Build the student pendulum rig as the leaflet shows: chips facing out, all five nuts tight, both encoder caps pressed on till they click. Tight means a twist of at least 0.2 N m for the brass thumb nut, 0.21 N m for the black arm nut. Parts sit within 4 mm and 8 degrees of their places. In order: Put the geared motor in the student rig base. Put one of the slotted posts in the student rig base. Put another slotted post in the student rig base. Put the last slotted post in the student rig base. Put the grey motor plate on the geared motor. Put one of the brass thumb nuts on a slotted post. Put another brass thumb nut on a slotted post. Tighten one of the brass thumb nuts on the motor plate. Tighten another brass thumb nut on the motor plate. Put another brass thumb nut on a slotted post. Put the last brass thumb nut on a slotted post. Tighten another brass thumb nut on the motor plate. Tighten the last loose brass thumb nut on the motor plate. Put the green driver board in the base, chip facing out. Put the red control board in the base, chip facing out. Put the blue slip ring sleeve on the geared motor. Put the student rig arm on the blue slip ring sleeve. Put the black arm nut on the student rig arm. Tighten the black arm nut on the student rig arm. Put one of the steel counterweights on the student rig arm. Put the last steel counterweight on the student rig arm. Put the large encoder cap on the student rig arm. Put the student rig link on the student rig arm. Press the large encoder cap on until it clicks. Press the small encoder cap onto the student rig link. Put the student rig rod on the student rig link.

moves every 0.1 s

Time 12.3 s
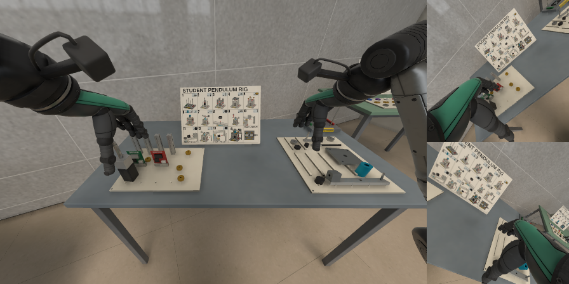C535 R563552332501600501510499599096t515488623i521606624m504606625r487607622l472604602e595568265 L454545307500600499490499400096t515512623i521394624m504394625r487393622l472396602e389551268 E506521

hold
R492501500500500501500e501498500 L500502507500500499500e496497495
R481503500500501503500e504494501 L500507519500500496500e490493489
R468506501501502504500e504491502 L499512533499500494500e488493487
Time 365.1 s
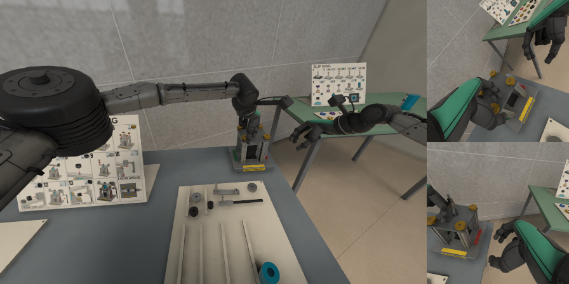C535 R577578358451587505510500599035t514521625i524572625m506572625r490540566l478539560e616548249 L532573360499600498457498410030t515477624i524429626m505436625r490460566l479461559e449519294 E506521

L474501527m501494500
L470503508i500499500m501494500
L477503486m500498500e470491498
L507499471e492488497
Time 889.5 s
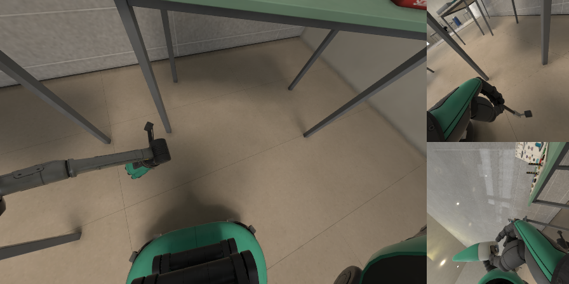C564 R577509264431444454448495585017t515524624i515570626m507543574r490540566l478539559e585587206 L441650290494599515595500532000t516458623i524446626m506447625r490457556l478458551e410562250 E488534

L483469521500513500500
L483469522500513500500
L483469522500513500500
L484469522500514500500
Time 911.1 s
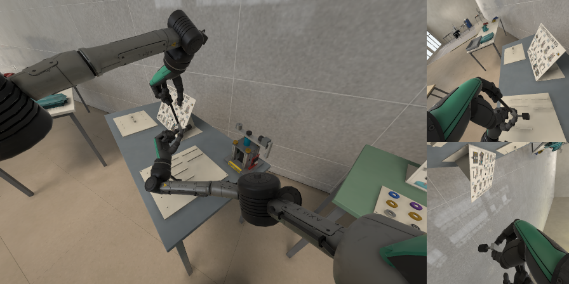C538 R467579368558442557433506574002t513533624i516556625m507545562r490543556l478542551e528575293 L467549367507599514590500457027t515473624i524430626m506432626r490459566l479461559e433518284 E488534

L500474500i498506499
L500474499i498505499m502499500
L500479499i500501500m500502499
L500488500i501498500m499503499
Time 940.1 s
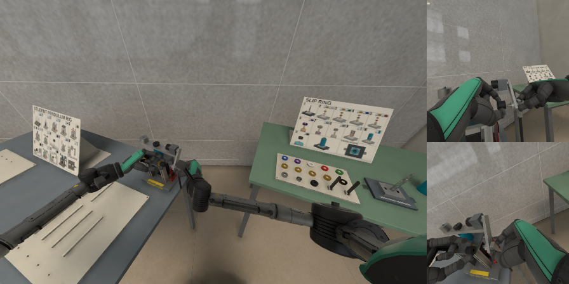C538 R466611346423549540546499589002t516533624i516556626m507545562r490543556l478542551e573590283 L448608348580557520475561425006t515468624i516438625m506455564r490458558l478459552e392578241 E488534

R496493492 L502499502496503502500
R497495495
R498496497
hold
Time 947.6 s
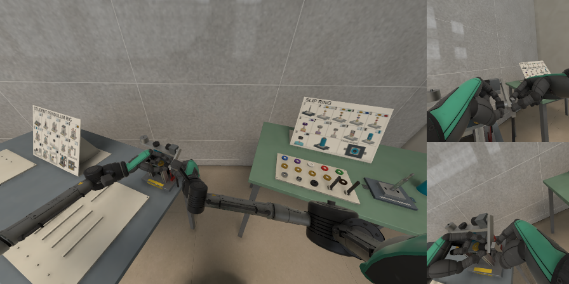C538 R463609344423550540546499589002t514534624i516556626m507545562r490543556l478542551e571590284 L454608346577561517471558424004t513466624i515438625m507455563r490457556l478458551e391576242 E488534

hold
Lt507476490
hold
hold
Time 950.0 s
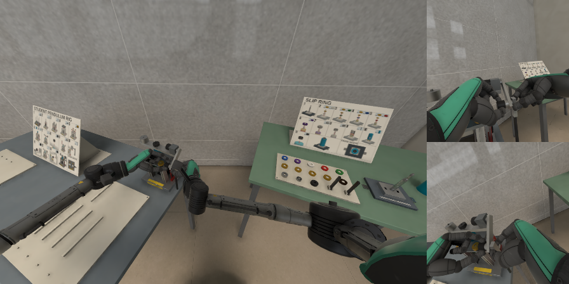C538 R464609344423549540546499589002t517533624i516556626m507545562r490543556l478542551e572590284 L454609347578561516470558424005t517467624i516438625m507455563r490457556l478458551e391576243 E488534

Lt501501500
Lt501501500i500498500
Lt501502500i500498500
Lt500507500i499494500m500500502r500501501l500501501
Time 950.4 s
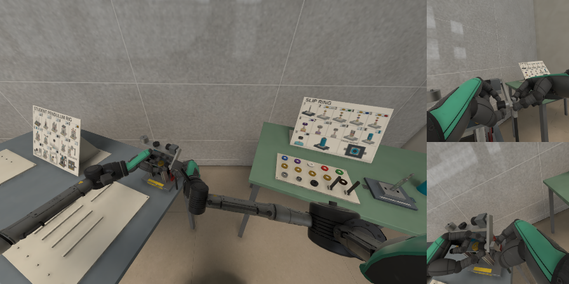C538 R464609344423549540546499589002t517533624i516556626m507545562r490543556l478542551e572590284 L454608347578561516470558424009t517469624i516435625m507455563r490457556l478458551e391576243 E488534

Lt499508500i499494500m500501506r500501504l500500503
Lt498506500i499496500m500502507l500501504
Lm500501507r500501507l501502506
Rt501524490i505474487 Lm500500505
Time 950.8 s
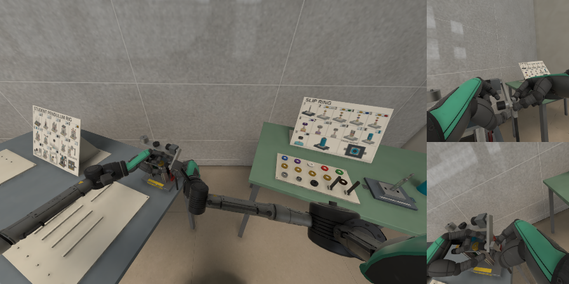C538 R464609344423549540546499589002t517533624i516556626m507545562r490543556l478542551e572590284 L454608347578561516470558424018t516476624i515430625m507457570r490459561l478460555e391576243 E488534

Lm500500502r500501504l500500502
Lm500500502l500500502
L497497499r500500501
L494494498r500500501
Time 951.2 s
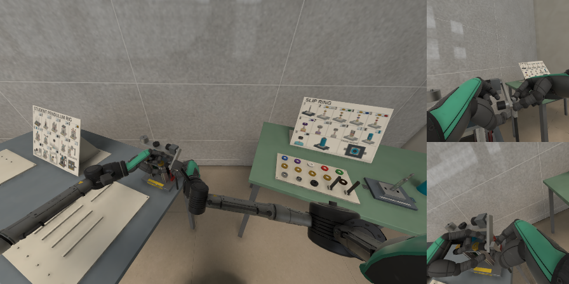C538 R464609344423549540546499589002t516533624i516556626m507545562r490543556l478542551e572590284 L453608346578561516470558424018t516477624i515429625m507457573r490460565l478460559e391576242 E488534

L489490497m500499501l501501501
L484487496
L480482496
L478477495
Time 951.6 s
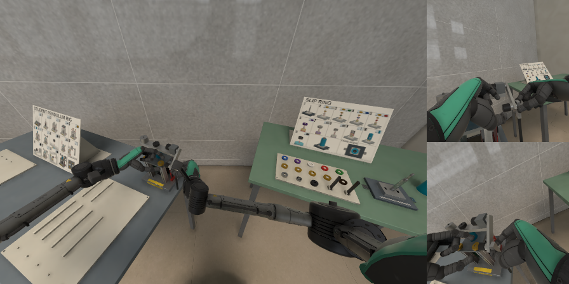C538 R464609344423549540546499589002t516533624i516556626m507545562r490543556l478542551e572590284 L447603345578561517471558424019t516477624i515429625m507456574r490460566l479461560e388573240 E488534

L479476495
R500499500 L482478496
L487483497
L491488498
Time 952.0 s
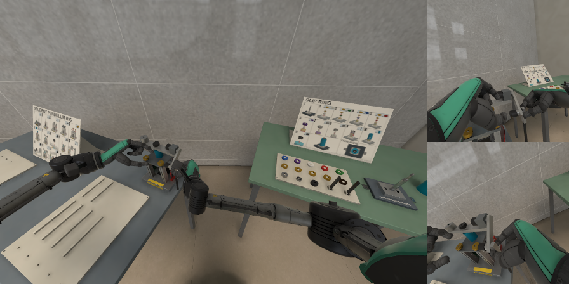C538 R464609344423549540546499589002t516533624i516556626m507545562r490543556l478542551e572590284 L439594344578561517471558424019t516477624i515429625m507456574r490460566l479461560e384568237 E488534

hold
L499498499
hold
L500500500
hold
R501500501500499500500
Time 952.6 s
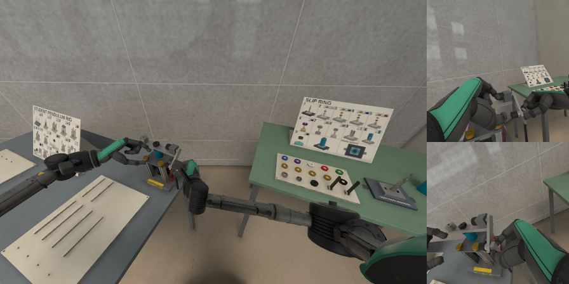C538 R464609344423549540546499589002t516533624i516556626m507545562r490543556l478542551e572590284 L438593343578561516470558424019t516477624i515429625m507456574r490460566l479461560e383567237 E488534

R502500502500498500500
R503500503500497500500
R504500505500496500500
R505502506500497500500
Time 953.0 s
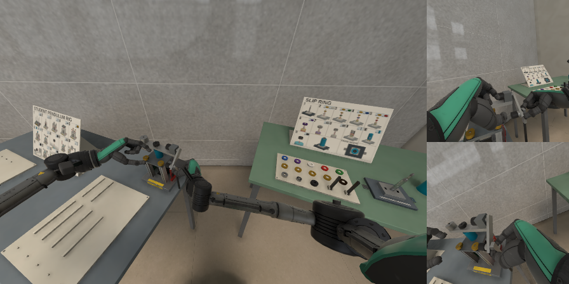C538 R465609345421550537542499591002t515533624i516556625m507545562r490543556l478542551e574589284 L438593343578561516470558424019t516477624i515429625m507456574r490460566l479461560e383567237 E488534

R505503507500498500500
R504505508
R504506510501499500500
R505507511e502497503
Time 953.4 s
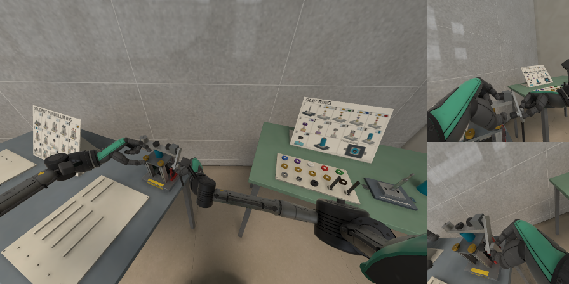C538 R467612348421550535540499592002t514533624i516555625m507545562r490543556l478542551e576588285 L438593343578561516470558424019t516477624i515429625m507456574r490460566l479461560e383567237 E488534

R505507512501500500500e501497503
R505506513501501500500e500498502
R505505512
R505503511501500499500
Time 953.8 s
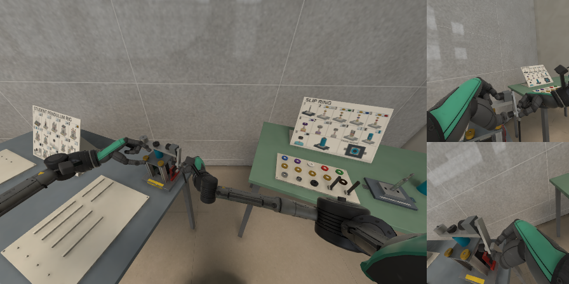C538 R469614354421549536540497591002t514533624i516555625m507545562r490543556l478542551e576587285 L438593343578561516470558424019t516477624i515429625m507456574r490460566l479461560e383567237 E488534

R505502511
R504500509
R503500507
R501500504
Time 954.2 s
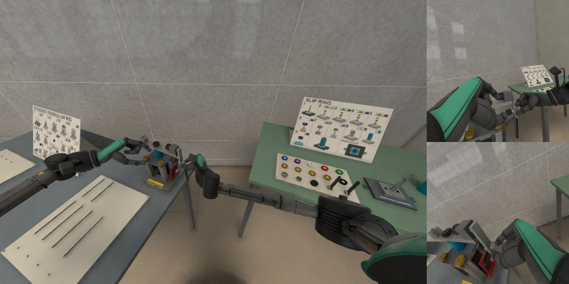C538 R471615358421550537540496591002t514533624i516555625m507545562r490543556l478542551e576586286 L438593343578561516470558424019t516477624i515429625m507456574r490460566l479461560e383567237 E488534

hold
hold
R499500499499500501500t504523492i504477490
R498500498497501501500t504520493i504480491
R498499497497501501500t504518494i503482492
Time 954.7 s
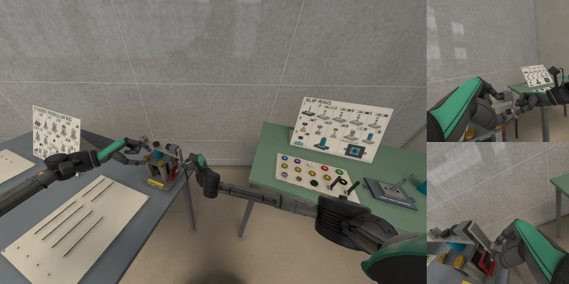C538 R470615358421550536541499591003t515532624i516555625m507545562r490543556l478542551e576586286 L438593343578561516470558424019t516477624i515429625m507456574r490460566l479461560e383567237 E488534

R498499498497501501500t503513496i502487495
Rt500505499i501495499
Rt499500500i501500500
Rt500499500i501501500
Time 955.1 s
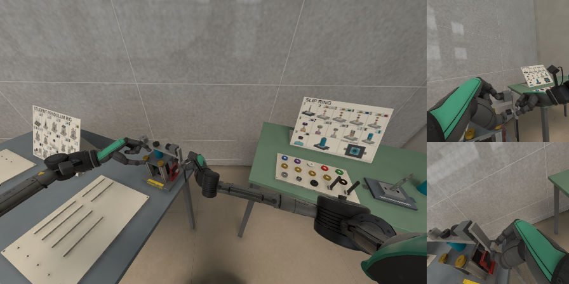C538 R470615357421550536542501591004t514531624i516557626m507545562r490543556l478542551e576586286 L438593343578561516470558424019t516477624i515429625m507456574r490460566l479461560e383567237 E488534

Rt500499500i500501500
Rt501498500i500502500
Rt501495499i499507499m500500502r500499501l500499501
Rt501491500i499513499r500499502
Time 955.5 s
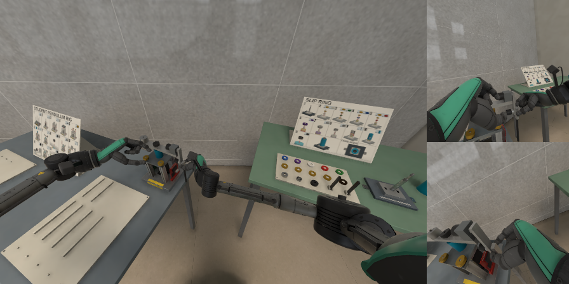C538 R470615357421550536542501591009t515528624i517560626m507545563r490543556l478542551e576586286 L438593343578561516470558424019t516477624i515429625m507456574r490460566l479461560e383567237 E488534

Rt500494500i499510500m500499507r500498506l501498505
Rt500499500i499505500r500499504l501499504
Rm499500506r500499507l501499506
Rm499500505
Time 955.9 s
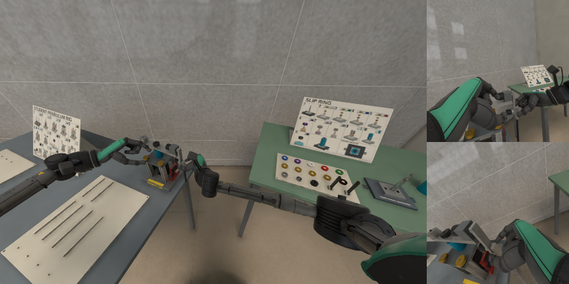C538 R470615357421550536542501591018t515524624i515569625m507544570r490541562l479540556e576586286 L438593343578561516470558424019t516477624i515429625m507456574r490460566l479461560e383567237 E488534

R501499499m500499504r500499503l500499503
R504497498m500500502r500500502
R507496497m500500501l500500501
R510494496r500500501
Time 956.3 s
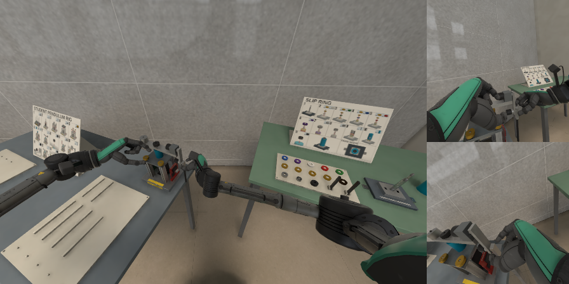C538 R471614357421550536542501591017t515524624i515570625m506543573r490540566l478539559e577586286 L438593343578561516470558424019t516477624i515429625m507456574r490460566l479461560e383567237 E488534

R511491495500500499500t500496500i500504500m500500501
R509486495498500496500t500493500i500507500e510489506
R507480497497500492500e506484512
R503475498496499489500e500483515
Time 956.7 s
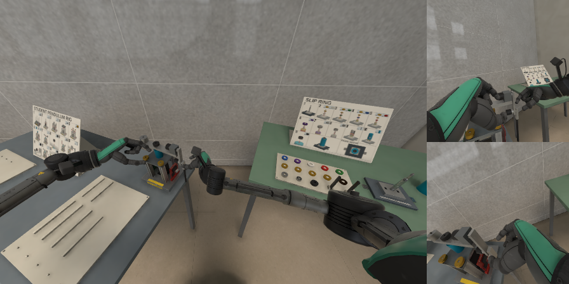C538 R475608355424555535542501591025t515519624i515576625m506543574r490540566l478539560e581582288 L438593343578561516470558424019t516477624i515429625m507456574r490460566l479461560e383567237 E488534

R499472500495499488500e494483517
R494470501495500488500e486483519
R491469502495500488500e481482521
R488470503495499487500
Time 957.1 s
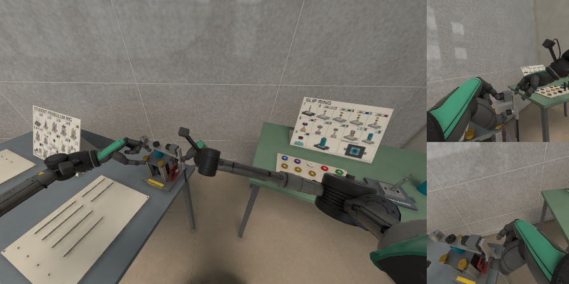C538 R474597355435569530542500591027t515518624i515576625m506543574r490540566l478539560e576575295 L438593343578561516470558424019t516477624i515429625m507456574r490460566l479461560e383567237 E488534

R487473504494499487500
R485477505494500487500
R485482506495500487500
R485489506496500488500
